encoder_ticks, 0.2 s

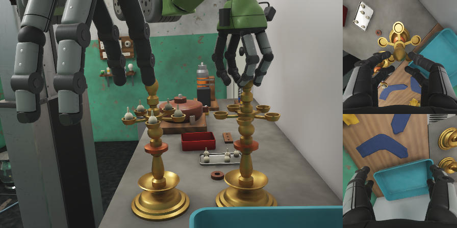R joints 46 -8 92 33 108 162 -28, 386 -513 342, 0 0 -100, 0 100 0, 126, tips 18 -74 147, 18 74 147, -18 74 147, -18 -74 147. L joints -41 19 54 40 121 147 -59, 479 -144 286, 0 0 -100, 76 -65 0, 37, tips 18 25 146, 18 -28 146, -18 -19 145, -18 20 145. Torso joints 825. Base. Camera 540 -766 391, -31 91 -27, 95 31 -6
2571,1962,3099,2423,3273,3890,1726,126,18,-74,147,18,74,147,-18,74,147,-18,-74,147,1587,2262,2662,2498,3425,3716,1381,37,18,25,146,18,-28,146,-18,-19,145,-18,20,145,825,0,0,2048

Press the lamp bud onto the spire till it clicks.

2571,1961,3099,2423,3273,3890,1726,126,18,-74,147,18,74,147,-18,74,147,-18,-74,147,1586,2261,2665,2497,3423,3718,1379,32,18,23,146,18,-24,147,-18,-23,147,-18,23,147,825,0,0,2048
